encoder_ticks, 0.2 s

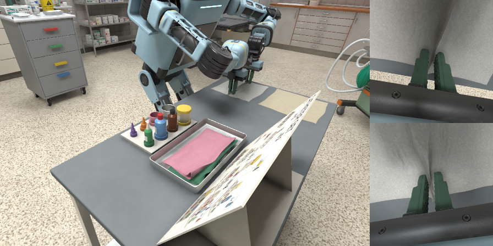R joints 91 7 -99 110 62 -88 16, 305 35 13, 0 -1 -100, 100 -1 0, 10. L joints 96 57 -107 135 57 -75 -6, 308 227 13, 0 0 -100, -100 1 0, 10. Torso joints 412. Base. Camera 744 -927 472, -51 67 -54, 78 62 3
3080,2132,922,3302,2757,1041,2227,10,3146,2694,827,3583,2702,1192,1977,10,412,0,0,2048

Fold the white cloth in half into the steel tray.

3078,2134,920,3300,2755,1044,2225,10,3143,2694,825,3579,2698,1195,1975,9,411,0,0,2048
